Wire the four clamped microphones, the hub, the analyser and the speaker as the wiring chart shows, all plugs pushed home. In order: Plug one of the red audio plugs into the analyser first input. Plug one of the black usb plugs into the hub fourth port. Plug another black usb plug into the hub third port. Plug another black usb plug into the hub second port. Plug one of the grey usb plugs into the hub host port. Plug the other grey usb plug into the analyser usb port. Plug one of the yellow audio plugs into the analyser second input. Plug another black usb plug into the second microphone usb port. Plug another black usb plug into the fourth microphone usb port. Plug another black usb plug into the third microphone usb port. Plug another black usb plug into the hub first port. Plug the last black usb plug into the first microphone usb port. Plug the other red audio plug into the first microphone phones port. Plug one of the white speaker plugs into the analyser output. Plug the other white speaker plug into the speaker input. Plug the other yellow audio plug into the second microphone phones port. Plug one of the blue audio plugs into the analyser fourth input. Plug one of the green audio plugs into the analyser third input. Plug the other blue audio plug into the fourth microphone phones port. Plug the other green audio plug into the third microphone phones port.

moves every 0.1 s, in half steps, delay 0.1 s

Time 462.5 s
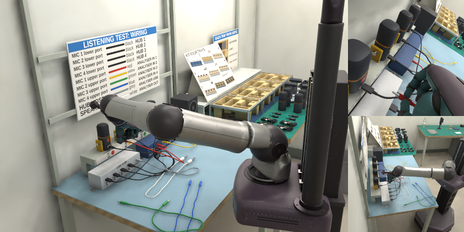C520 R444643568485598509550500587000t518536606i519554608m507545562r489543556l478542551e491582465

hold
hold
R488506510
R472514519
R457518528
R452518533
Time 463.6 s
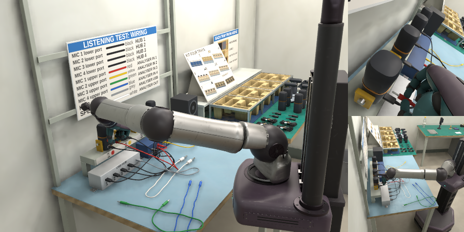C520 R433647574485598509550500587000t518536606i519554608m507545562r489543556l478542551e486588476

hold
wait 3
R500500502498498500500
R497500504
R495498505
R495498505500500500500
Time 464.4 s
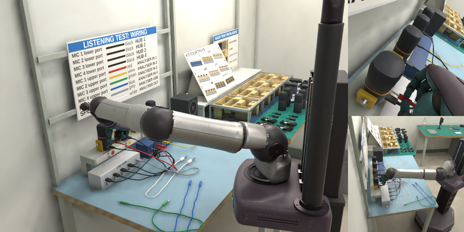C520 R433647575485599508549500587000t518536606i519554608m507545562r489543556l478542551e486588477

R494498507
R494500507
R494500507
R495500505
hold
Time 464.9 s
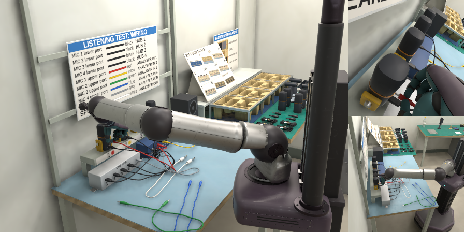C520 R431647576485599508549500587000t518536606i519554608m507545562r489543556l478542551e485589479

hold
hold
R499498504
R497498505500504500500
R493498505500510500500
R491498506500512500500
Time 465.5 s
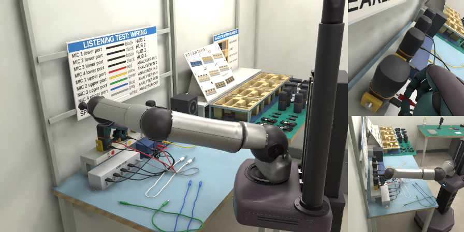C520 R431647576485599508551500586000t518536606i519554608m507545562r489543556l478542551e485589480

R488498508500512500500
R490498508
R488498510
R486498509
R486498509
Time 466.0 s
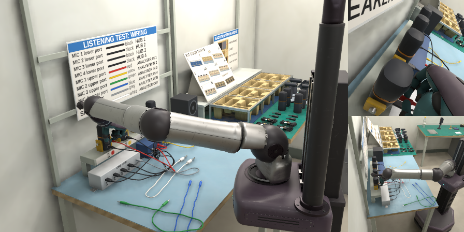C520 R429647577486599509556500583000t516537606i519554609m507545562r489543556l478542551e484591483

R486498509
hold
hold
hold
hold
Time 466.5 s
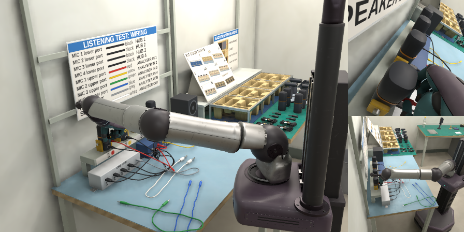C520 R428647578486599509556500583000t515537606i519554609m507545562r489543556l478542551e484592485

R498498502
R500498502500500500500t504513493i503487491
Rt501504498i501495498
R502500502t500499500i500501500
Rt500497501i500503500
Rt500495501i499505500
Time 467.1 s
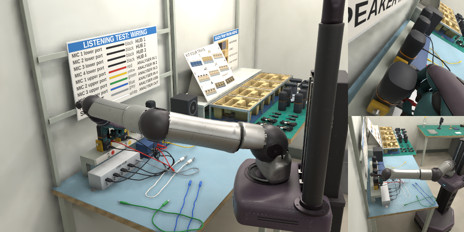C520 R428646578486599510556500583000t514535606i519555609m507545562r489543556l478542551e484592485

R502500500t502494502i499508499m500499505r500498504l501498503
Rt502496500i499505499m500498507r500499503l500499503
Rt503501499m500498507r500498506l501498505
R504496501m500500506r500500504l500499503
R507482497i500499500m500500505r500500504l500500503
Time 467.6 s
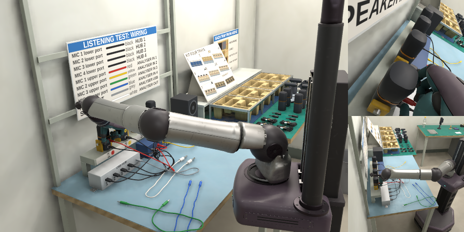C520 R428647578486599510556500583007t517531606i518562608m507543570r490541561l478540556e484592485

R515464495500504500500t500497500i500503500m500500502r500500502l500500502
R540448486500514502500m500500501r500500502
R566440479500524502500r500500502l501500501
R598438469500540500500l501500501
R622442464500552500500r500499501e523468446
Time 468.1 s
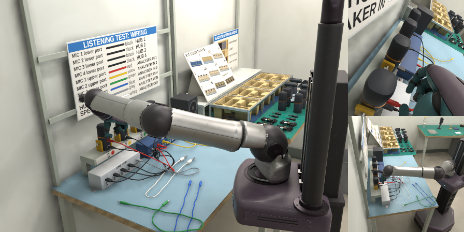C520 R434639575486598511563500578011t517529606i518565608m507543573r490541565l478540558e485587481

R636456467500562500500m500500501l500500501e518480455
R637468477500568500500
R632484495500572500500
R625496509498574498500
R618506520498574498500
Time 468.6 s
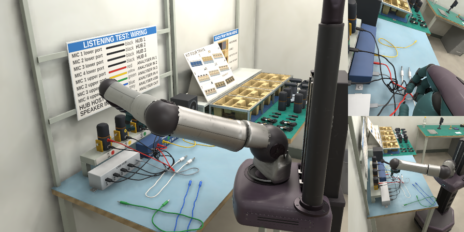C520 R460631571491598516590501544011t517528606i518565608m507543574r490540566l478539559e489582473

R612514529498574498500
R610518533498574500500
R607520534500572500500e480524567
R607520536500572500500e483522574
R605516536500572498500
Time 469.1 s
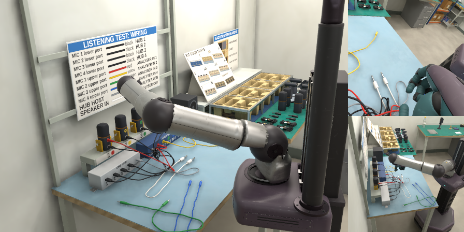C520 R483635577500598518600501494011t517528606i518565608m507543574r490540566l478539559e486584483

R595508536498572500500
R581510533498568500500
R543548529498562500500e500512588
R505596524500556500500e497532585
R480626518500550500500e492558578
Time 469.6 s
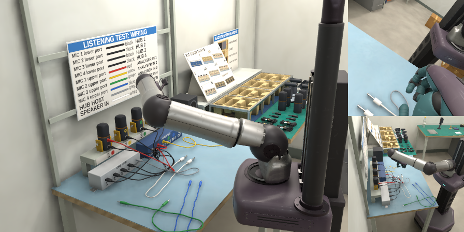C520 R498640583509599515586500449011t517528606i518565608m507543574r490540566l478539559e485587499

R472634515500544500500e492570570
R473622513500536500500
R478604510500530502500
R482580507500524502500
R487560505500518502500
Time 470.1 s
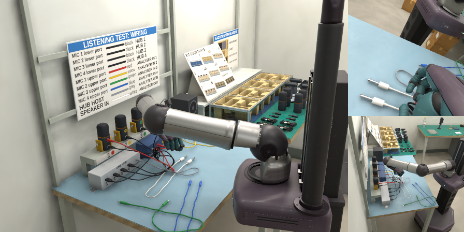C520 R493664586513598512569500427011t517528606i518565608m507543574r490540566l478539559e484599513

R493536503
hold
R500506500
hold
hold
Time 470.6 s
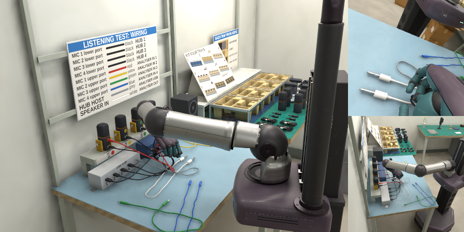C520 R492670587513599511564500423011t517528606i518565608m507543574r490540566l478539559e484602517

hold
hold
hold
R500498498
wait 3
R511510504
R520524512500502500500
R527538518
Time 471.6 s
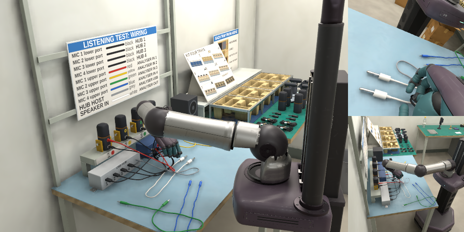C520 R491671587513599511564500423011t517528606i518565608m507543574r490540566l478539559e484603517

R529544520
R521542515
R514536509
R507526504e499524504
R504516501e498518498
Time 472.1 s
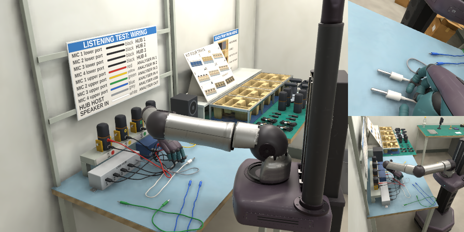C520 R496679590513599511563500423011t517528606i518565608m507543574r490540566l478539559e484607521

Rr500501501e498512498
hold
hold
Rt500505500i500495500
Rr500500501
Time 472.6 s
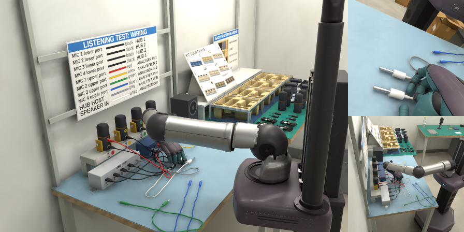C520 R496681590513599511564500423011t517529606i518565608m507543574r490540566l478540559e484609521

Ri500495500
Ri501495500
Rt500501500i501495500
Rt500502500i501495500
Rt500503500i500495500
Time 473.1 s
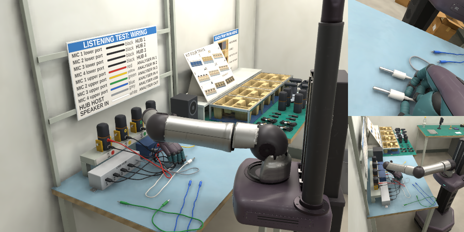C520 R496681590513599511563500423000t517534606i519556608m507543574r490540566l478540560e484609521

Rt500503500i500495499
Rt500503500i500499500
Rt501502498i501497498
Rt501508495i502491494m500500497r500500498l501500498
Rt502513492i503485491r500500497
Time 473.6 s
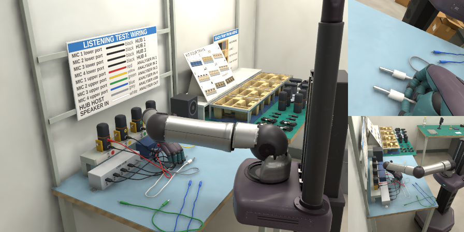C520 R496681590513599511564500423000t518537606i519553608m507543574r490540565l479540559e484609521

Rt502515491i503485490m500500497r500500497l501500497
R502496500i503486491m500500497r500500497
R502490500t502513493i503488492m500500497r500500497l500500498
R502480500t501508496i502492495m500500497r500500497l500500498
R502472498t500506497i501494496m500500497r500500497l500500498
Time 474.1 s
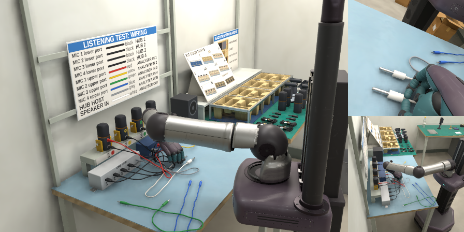C520 R496680590513599511564500423000t518537605i519551607m507543569r490540561l479540556e484608521

R500458498t501507497m500500497r500501497l500501498
R500450498m500500497l500501498
R500458500m500500497r500501498l500501498
hold
Rm500501498r500501499l500501498
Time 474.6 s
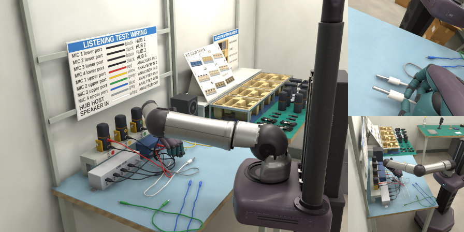C520 R496672590513599511564500423000t518537606i519552608m507543564r490541557l478541552e484604520

hold
hold
R517498516500492500500r499501499
R534496536500482500500
R553494562500470500500
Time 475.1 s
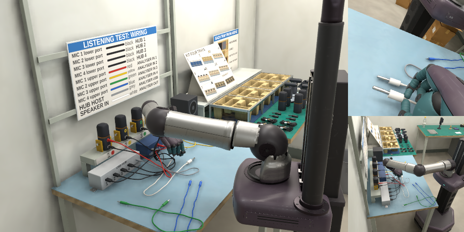C520 R497672591513599511565500424000t518537606i519552608m507544563r490542556l478542551e485604520

R569492582500460500500e512508533
R580490598502450500500e513508537
R586490606502440500500e512510533
R581490602502432500500t501509496i502491495r500501500
R572492595500428498500t501510495i502490494
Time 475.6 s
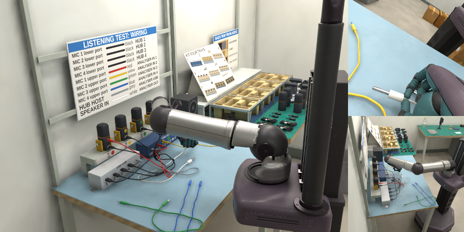C520 R511670609508599515585501448000t518537606i519552608m507544563r490542556l478542551e487604526

R560492584502428498500t501512494i502489493
R552492574502428498500t502513493i503487492
R542494566504426499500t502514492i503486491
R533496558504426499500t502515492i503485490
R526496550506426499500
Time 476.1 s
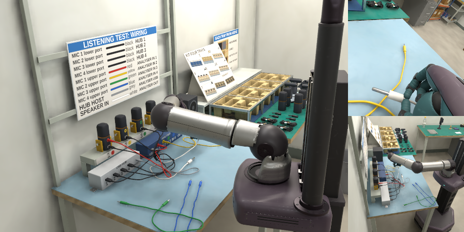C520 R522669626500598517600501496000t517537606i519551608m507544563r490543556l478542551e488602528

R519496545508428500500e501466486
R514496542512428502500e504458489
R511498537511430504500
R508498532513432505500
R506498528511436506500
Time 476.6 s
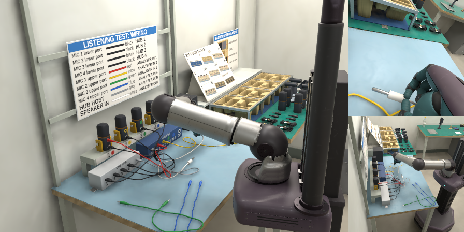C520 R525669635489597520590501544000t517537606i519551608m507544563r490543556l478542551e489595527

R503498523511444506500
R502498519509454506500
R499498514507464506500
R498496510505472503500t502514493i503487491m500501500
R499496506504482503500t502513493i503488492
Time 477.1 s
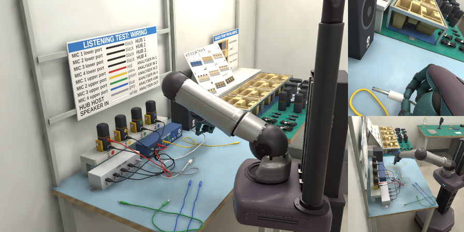C520 R525669639479596520569501572000t517537606i519551608m507544563r490543556l478542551e498577533

Rt501508496i502492495
hold
Ri502492495
Rt501508496
hold
R493496503498500498500
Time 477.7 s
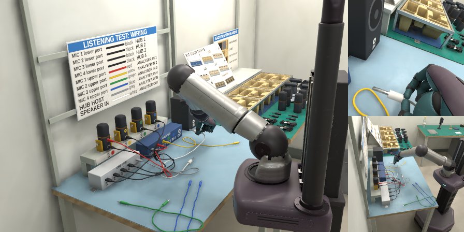C520 R524669640477595519565500576000t517537606i519552608m507545562r490543556l478542551e503572536

R479494514493500493500
R463498523490500488500
R451510531490500488500
R451518531
R460522526
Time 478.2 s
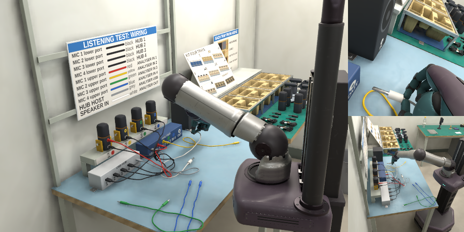C520 R519670644482597515565500576000t517537606i519552608m507545562r490543556l478542551e498580535

R472518517
hold
hold
hold
hold
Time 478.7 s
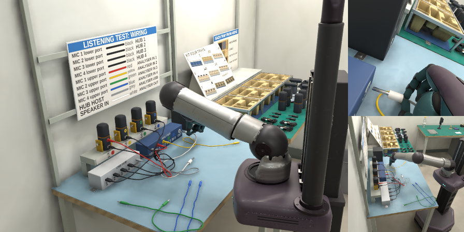C520 R514673647483598514565500576000t517537606i519551608m507545562r490543556l478542551e496587536

R498498500502498502500
R496498501503498505500
R495498503505498507500
R495498505503498505500
R495498505
R493498507
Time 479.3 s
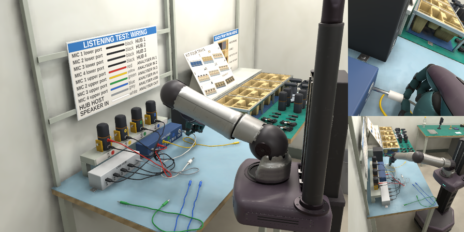C520 R513673648480597516564500577000t517537606i519551608m507545562r490543556l478542551e497586537

R491498504
R491498506
R491498504
hold
hold
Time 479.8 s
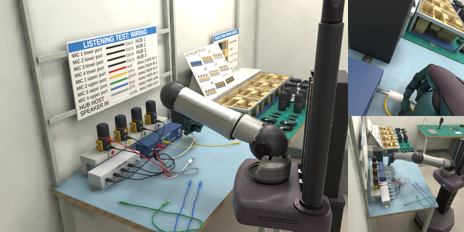C520 R511673649480597516564500577000t517537606i519551608m507545562r490543556l478542551e497587537

hold
hold
R500498500500494500500t501509496
R497498504502484500500
R493498505502480500500i502491494
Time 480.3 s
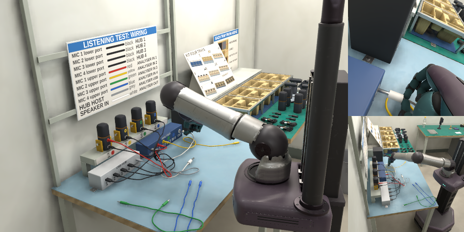C520 R510673649480597515562500578000t517537606i519552608m507545562r490543556l478542551e497587537

R491498506
R489498506t501510495i502490494
R484496507500496500500t502512494i503489493
R482494507t502513493i503487491
R485494505t502515492i503486490
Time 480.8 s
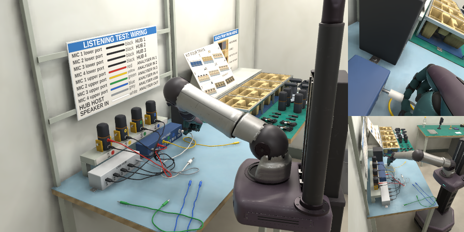C520 R509673650479597514556500583000t517537606i519552608m507545562r490543556l478542551e499584539

R483494505t503516490i504484488
R480494506t503518489i504483487
R478494508
R476494509
R473494511
